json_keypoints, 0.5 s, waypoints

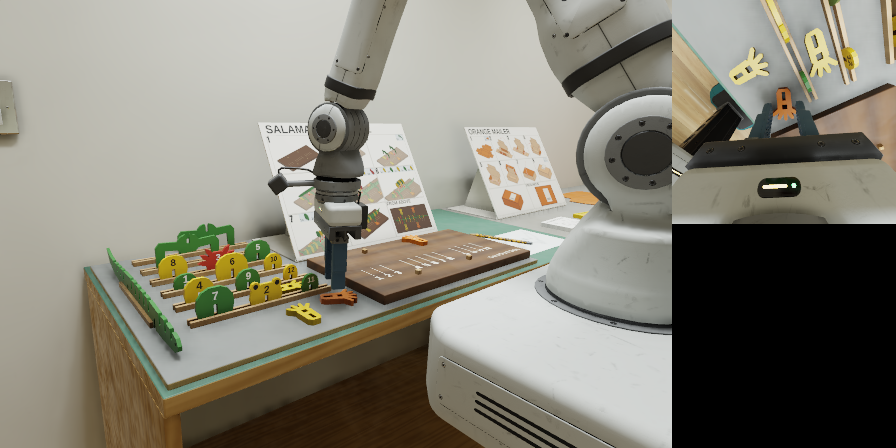R 405 118 51, 0 0 -100, 91 -42 0, 33. Base. Camera -97 521 293, 76 -61 -24, -62 -78 2
{"arm": {"points": [405.1, 117.5, 171.0, 381.2, 129.1, 51.0, 429.5, 106.7, 51.0]}, "base": [0.0, 0.0, 0.000]}

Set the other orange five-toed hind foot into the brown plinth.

{"arm": {"points": [406.1, 118.3, 142.6, 382.3, 129.9, 22.6, 430.5, 107.6, 22.6]}, "base": [0.3, 0.0, 0.000]}
